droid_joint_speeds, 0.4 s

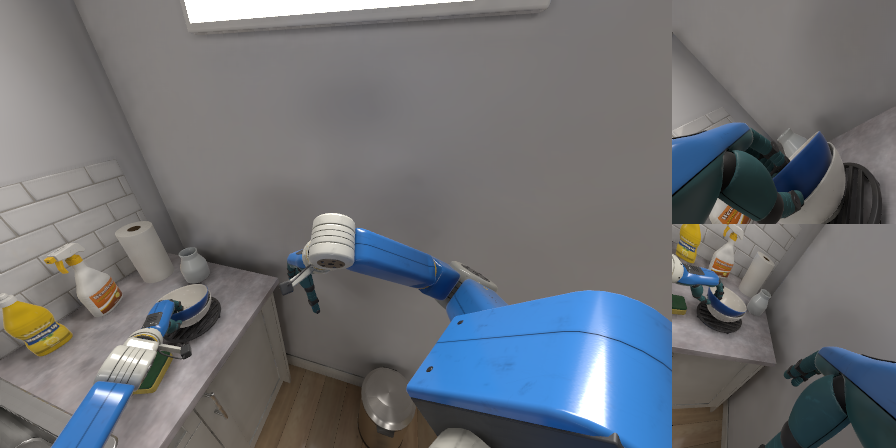R joints 35 54 -21 138 46 -105 58, 473 -186 284, 0 0 -100, 100 0 0, 96, tips 15 -12 123, 21 106 124, 4 106 125. L joints 28 22 -28 84 0 -33 35, 726 107 114, 54 -13 -83, -81 18 -55, 13, tips 16 -32 123, 22 -59 125, 5 -60 125. Torso joints 783. Base. Head -33 31. Camera 129 -50 686, 71 -47 -52, -55 -84 0

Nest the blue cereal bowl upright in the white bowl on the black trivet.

[0.00, 0.00, 0.00, 0.00, 0.00, 0.00, 0.00, 0.00, 0.000, 0.000, 0.000, 0.000, 0.000, 0.000, 0.000, 0.000, 0.000, 0.24, 0.10, -0.09, -0.01, 0.43, -0.47, -0.12, 0.88, 0.000, 0.000, 0.003, 0.000, 0.000, 0.000, 0.000, 0.000, 0.000, 0.000, 0.000, 0.000, 0.000, 0.00, 0.00]
